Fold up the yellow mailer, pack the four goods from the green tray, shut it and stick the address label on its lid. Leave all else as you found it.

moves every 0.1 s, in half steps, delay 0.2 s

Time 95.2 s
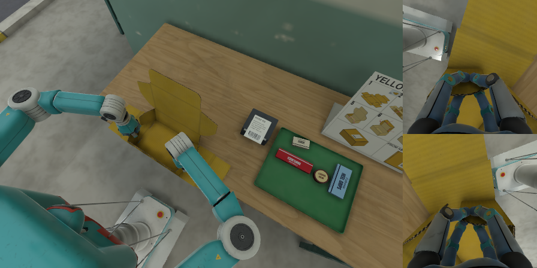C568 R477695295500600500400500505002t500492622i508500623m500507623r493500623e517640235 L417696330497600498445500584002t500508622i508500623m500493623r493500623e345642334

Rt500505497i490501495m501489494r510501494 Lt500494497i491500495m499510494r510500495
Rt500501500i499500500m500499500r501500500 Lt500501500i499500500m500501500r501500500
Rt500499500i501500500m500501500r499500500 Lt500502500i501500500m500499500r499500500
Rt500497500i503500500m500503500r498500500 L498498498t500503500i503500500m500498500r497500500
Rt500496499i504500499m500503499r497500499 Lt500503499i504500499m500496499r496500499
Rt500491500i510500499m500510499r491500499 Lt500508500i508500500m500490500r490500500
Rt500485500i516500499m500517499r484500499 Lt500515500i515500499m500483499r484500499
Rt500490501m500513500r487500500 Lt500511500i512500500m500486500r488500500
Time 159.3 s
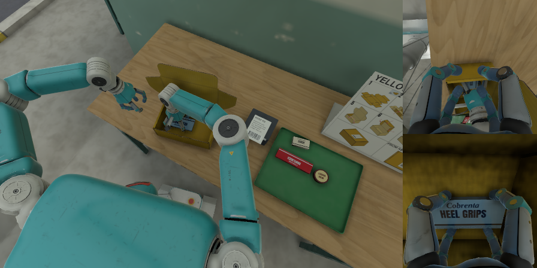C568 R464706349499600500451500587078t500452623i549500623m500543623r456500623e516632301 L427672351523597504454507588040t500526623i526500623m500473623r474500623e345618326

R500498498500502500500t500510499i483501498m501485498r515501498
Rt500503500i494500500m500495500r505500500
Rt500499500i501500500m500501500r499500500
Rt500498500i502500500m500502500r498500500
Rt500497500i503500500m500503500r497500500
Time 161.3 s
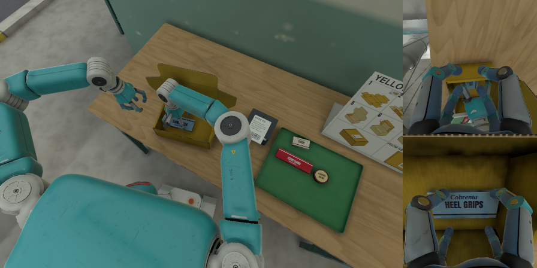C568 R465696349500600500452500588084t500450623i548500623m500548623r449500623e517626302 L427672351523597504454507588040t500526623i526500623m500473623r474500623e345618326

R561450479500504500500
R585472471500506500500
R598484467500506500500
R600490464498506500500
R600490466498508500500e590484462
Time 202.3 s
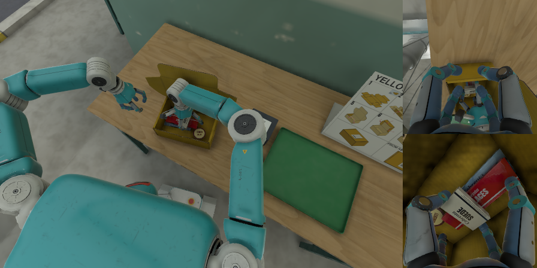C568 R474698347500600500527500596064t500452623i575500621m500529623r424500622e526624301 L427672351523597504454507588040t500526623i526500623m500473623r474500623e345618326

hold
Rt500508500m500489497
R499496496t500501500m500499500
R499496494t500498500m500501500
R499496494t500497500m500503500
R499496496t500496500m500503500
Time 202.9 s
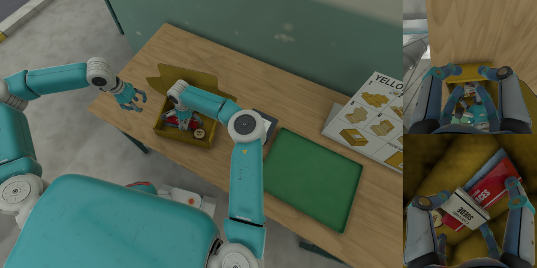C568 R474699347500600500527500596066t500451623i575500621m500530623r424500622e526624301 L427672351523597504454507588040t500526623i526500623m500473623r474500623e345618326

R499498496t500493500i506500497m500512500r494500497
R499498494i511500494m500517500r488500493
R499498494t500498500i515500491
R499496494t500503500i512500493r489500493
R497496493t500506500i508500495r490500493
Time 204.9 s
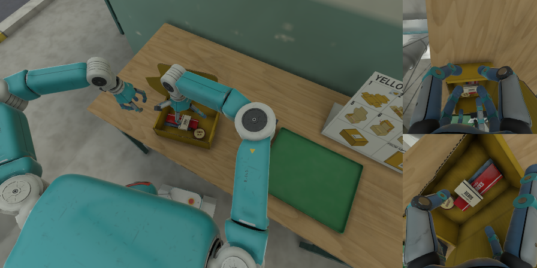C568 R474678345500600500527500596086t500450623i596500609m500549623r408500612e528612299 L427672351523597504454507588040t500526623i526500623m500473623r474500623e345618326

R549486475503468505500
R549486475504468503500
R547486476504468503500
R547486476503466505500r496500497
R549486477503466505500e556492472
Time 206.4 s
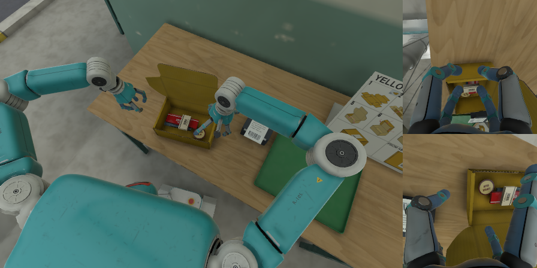C568 R509669328487599504447489584086t500450623i596500609m500549623r408500612e570609277 L427671351523597504454507588040t500526623i526500623m500473623r474500623e345618326

R498496500
hold
hold
Rt500499501i499500501m500502500r497500498
Rt500493502i494500505m500507501r502500501
Rt500487502i485500510m500515501r510500506
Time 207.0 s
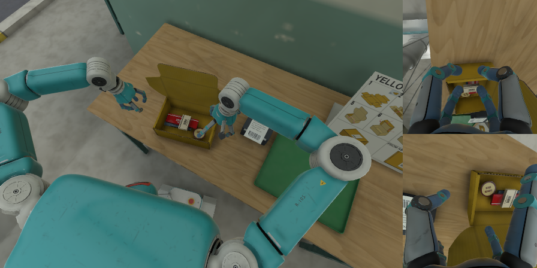C568 R511669327487599504445489583086t500450623i596500609m500549623r410500614e571609277 L427672351523597504454507588040t500526623i526500623m500473623r474500623e345618326

Rt500483500i480500513m500519500r516500509
Rt500485499i482500510m500517499r515500508
hold
Rt500494498
Rt500497499
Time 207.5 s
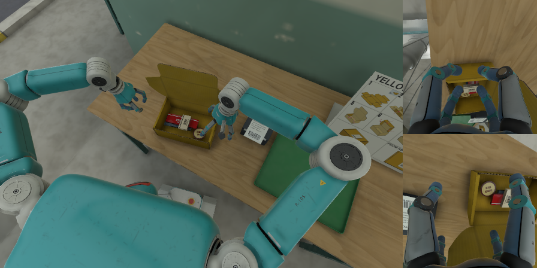C568 R511669327487599504445489583122t500433624i579500621m500568624r422500621e571609277 L427672351523597504454507588040t500526623i526500623m500473623r474500623e345618326

Rt500499499
R503488496499504506500t500509500i491500500m500491500r509500500 L518506491502500498500
R507470497495514517500t500513500i487500500m500488500r512500500 L551520479509500498500
R511458496493520525500t500512500i488500500r511500500 L571532470511500496500
R511456496493522527500t500509500i489500500m500490499r510500499 L570536472511500496500
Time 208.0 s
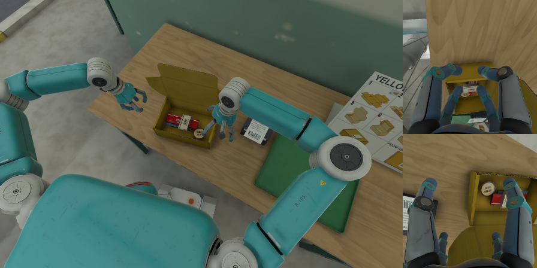C568 R510668327485599504446489583126t500429623i571500623m500571624r429500624e571609276 L428672350523597505454506588040t500526623i526500623m500473623r474500623e346618327

R509456496493522527500t500506500i488500500m500490500r511500500e527496466 L551538479509500498500
R509456496493522527500t500505500i488500500m500489500r511500500e525494466 L531538485507500497500
R509456494493522527500t500505500i489500500m500489500r512500500 L516538491
R507456493493522527500t500506500i488500500m500489500r511500500 L505540495
R507456495493522527500t500507500i488500500m500489500r511500500 L500540500
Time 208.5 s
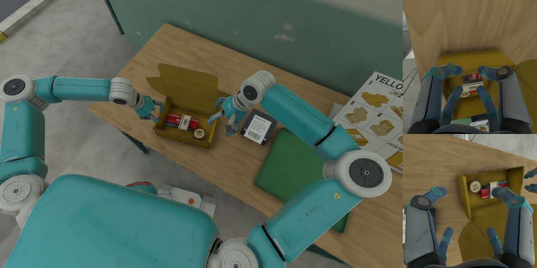C568 R513657326462592503468484593096t500444623i552500623m500554624r447500623e578608268 L443683345526596514454500589040t500526623i526500623m500473623r474500623e358625332

R509456496493522527500t500508500i488500500m500488500r512500500 L498540500e502516500
R509456494493522527500t500509500i488500500m500488500r512500500 L498530498
R509456494493522529500t500508500i488500500m500488500r512500500 L500512498
R509456494493522527500t500511500i494500500m500489500r507500500
R509458494493522527500t500512500i494500500m500494500r506500500
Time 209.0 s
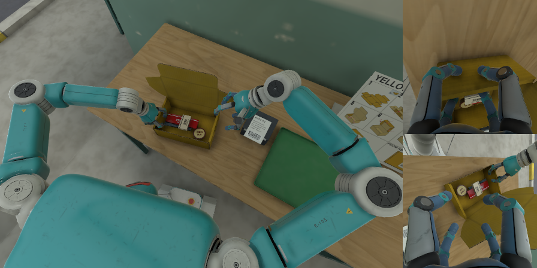C568 R515645326441580508493485599070t500455623i536500623m500538624r463500623e583609260 L444694344526596514453500588040t500526623i526500623m500473623r474500623e359630332

R507460495493522527500t500512500m500496500r504500500
R506464501491522525500t500502499i495500499m500495499r505500499
R504470509486522520500t500505498i489500496m500489496r512500496
R501478518483522515500t500502499i498500499m500497499r503500499
R497486526479524512500t500508498i493500497m500493497r508500497
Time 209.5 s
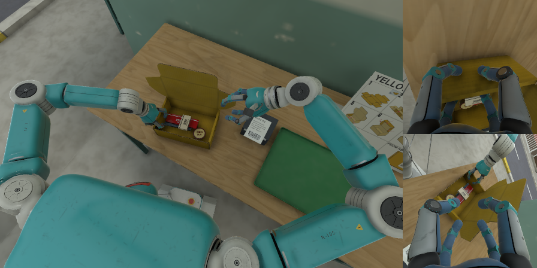C568 R517634325425564517517494598044t500470623i527500623m500527623r472500623e587610252 L444694344526596514453500589040t500526623i526500623m500473623r474500623e359630332

R496490532476524510500t500511497i489500496m500489496r511500496e488488522
R495492536474522509500t500498501i503500501m500503501r497500501
R495492538474522507500t500497502i508500503m500508503r492500503
R495494536474524507500
R495494536476524508500
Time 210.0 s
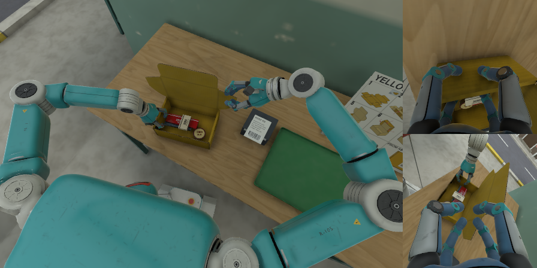C568 R516631333422559521537517591025t500478621i516500619m500516620r484500619e585609256 L444694344526596514453500588040t500526623i526500623m500473623r474500623e359630332

R496494534476524508500
R495492536474524507500
R495492536474522509500e482502529
R495494536474522509500e482506529
R497494528480518507500e486502522
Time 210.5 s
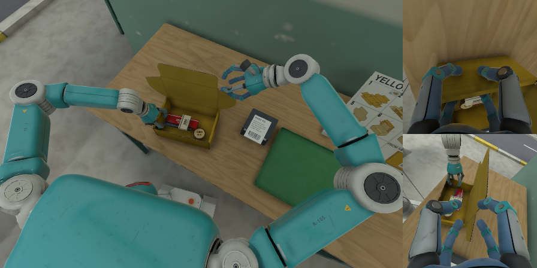C568 R515630344423559524554540574040t500473623i526500623m500526623r474500623e581607263 L444694344526596514453500588040t500526623i526500623m500473623r474500623e359630332

Re495502507
hold
hold
hold
R499502486509490494500 L500468498
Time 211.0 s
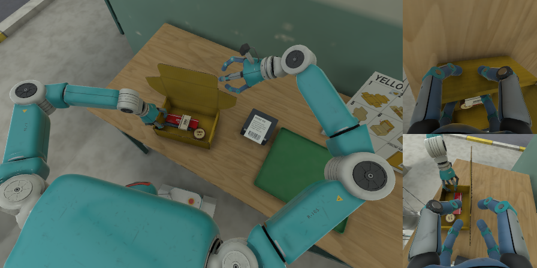C568 R515629350423558526560553560040t500473623i526500623m500526623r474500623e578608268 L444694344526596514453500589040t500526623i526500623m500473623r474500623e359630332

R499508473519480487500 L500440498500498500500
R498508467523474486500 L499434496498494500500
R498508467525474486500 L496446497496488501500
R500510467525474486500 L494458501494478501500
R500508467523474486500 L493468503490470498500
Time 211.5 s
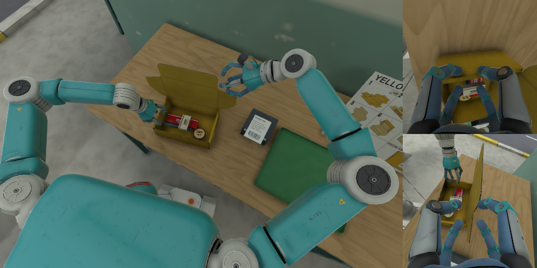C568 R514631345424561523555541573040t500473623i526500623m500526623r474500623e579609266 L444685344526596514452500588040t500526623i526500623m500473623r474500623e358625332

R498508467523474486500 L491474502488466498500
R496508469523474486500 L491478502488466500500
R498508469523474486500 L491478502488466500500
R500508467523474486500e510496481 L491478502488464498500
R498508467523474486500 L489478504488464498500
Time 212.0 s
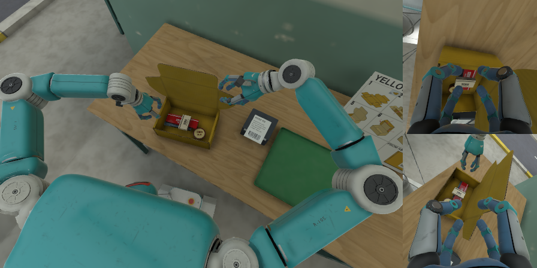C568 R514634337428566519538516591040t500473623i526500623m500526623r474500623e582610262 L442677345522597512430508571040t500526623i526500623m500473623r474500623e358621332

R498508467523474486500 L491478502488464500500
R500512469521474486500 L491478502488464500500
R497516473521474484500 L491478502488466498500
R491524480520476481500 L491478504488466498500
R488534486517478477500 L491478502488464500500
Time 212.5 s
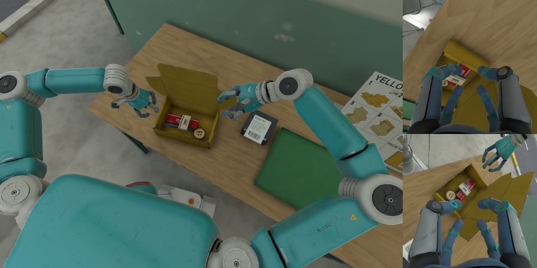C568 R514638328433572516515492599040t500473623i526500623m500526623r474500623e585610257 L440671346520598508410515542040t500526623i526500623m500473623r474500623e357619332

R485546493515480474500 L491478502488464500500
R484554501513482472500 L491476502486466497500e491484494
R481558503514484470500e485496526 L489474502483468495500
R482558501514484468500 L491472502481470492500
R480556500514482470500 L492470501479472490500
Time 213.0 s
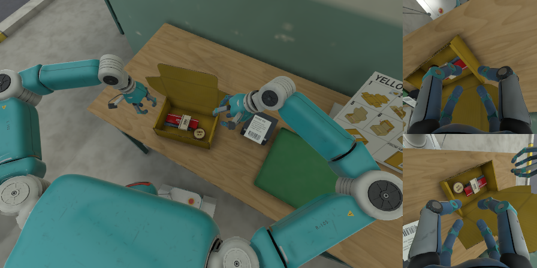C568 R511649326447583516490476597040t500473623i526500623m500526623r474500623e583611260 L438666347519598503402519508040t500526623i526500623m500473623r474500623e356616331

R481560503512482470500 L492472501478472488500
R481558503514484470500 L493468503478472488500
R482558501514484470500 L494468501476474487500
R484558499511484472500 L494466499476474487500
R486556501511486476500 L492468499478474488500
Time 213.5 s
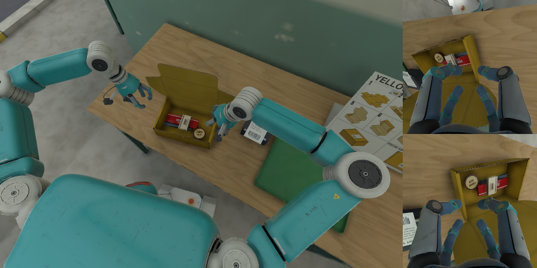C568 R507666327469593520467470590040t500473623i526500623m500526623r474500623e578611269 L436658348529595490406526477040t500526623i526500623m500473623r474500623e352614329

R490552500507490483500 L492468499478474488500
R494550499504496491500 L492468499476474487500
R498548500503498496500e494522511 L494468501476472487500
R498546500e497522508 L494468501478472488500
R500546498e497522508 L492468499478474486500
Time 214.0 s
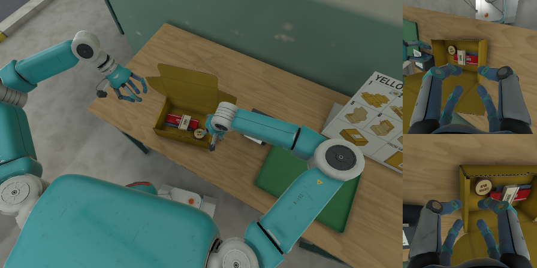C568 R504682327485596525452471583040t500473623i526500623m500526623r474500623e572616277 L434650348544587478419528449040t500526623i526500623m500473623r474500623e347614327

R500546498e497526506 L492470499476474487500
R498524500e497516504 L494468499476474487500
Re500506502 L494466499478474488500
L491470496478474488500
L492470501476474487500
